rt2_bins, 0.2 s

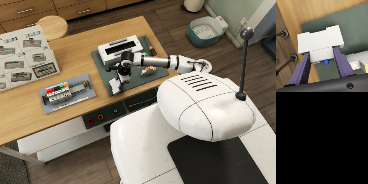R 612 27 70, 2 19 -98, 100 -6 1, 44. Base. Camera 74 230 1118, 38 -24 -89, -40 -91 8

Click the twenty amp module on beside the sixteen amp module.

0 131 134 134 70 132 128 175 128 128 128
